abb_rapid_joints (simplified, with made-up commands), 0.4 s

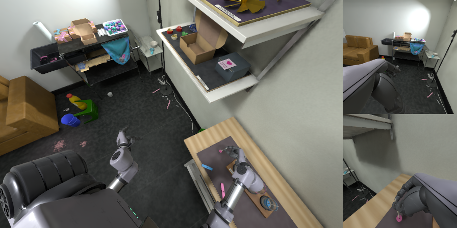R joints 8 0 89 33 -55 11, 551 -150 128, 6 64 -77, 99 -10 0, 0, tips 20 39 124, 21 55 125, 5 43 75, -11 40 66, -27 38 60. L joints -49 -7 132 -53 -56 122, 229 364 218, 62 7 -78, 11 -99 -1, 96, tips 15 12 123, 26 -105 124, 5 -106 125, -16 -106 122, -40 -102 103. Torso joints 748. Base. Camera 209 41 903, 36 30 -89, 64 -77 0
T_ROB_R: MoveAbsJ [8.2,-0.1,88.7,32.8,-55.2,11.0], v10, fine, tool0;
T_ROB_R: g_MoveTo 0.0;
T_ROB_R: Set_thumb [20.4,38.6,124.5];
T_ROB_R: Set_index [21.1,55.1,125.1];
T_ROB_R: Set_middle [5.0,43.4,74.5];
T_ROB_R: Set_ring [-11.3,39.8,66.3];
T_ROB_R: Set_little [-27.1,37.9,59.8];
T_ROB_L: MoveAbsJ [-48.5,-7.3,131.6,-52.9,-56.1,122.5], v10, fine, tool0;
T_ROB_L: g_MoveTo 96.0;
T_ROB_L: Set_thumb [15.0,12.0,123.1];
T_ROB_L: Set_index [25.9,-105.4,124.4];
T_ROB_L: Set_middle [5.0,-106.2,125.3];
T_ROB_L: Set_ring [-16.1,-106.4,121.7];
T_ROB_L: Set_little [-39.7,-102.0,103.2];
Set_torso [748.0];
Set_base [0.0,0.0,0.0];

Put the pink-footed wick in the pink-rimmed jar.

T_ROB_R: MoveAbsJ [5.0,8.3,103.9,33.7,-62.7,23.8], v300, fine, tool0;
T_ROB_R: g_MoveTo 0.2;
T_ROB_R: Set_thumb [20.3,39.6,124.2];
T_ROB_R: Set_index [21.1,53.8,124.7];
T_ROB_R: Set_middle [5.0,43.4,74.8];
T_ROB_R: Set_ring [-11.3,39.9,66.6];
T_ROB_R: Set_little [-27.1,37.8,59.9];
T_ROB_L: MoveAbsJ [-48.5,-7.4,131.6,-53.0,-56.1,122.5], v10, fine, tool0;
Set_base [-0.1,0.0,0.0];
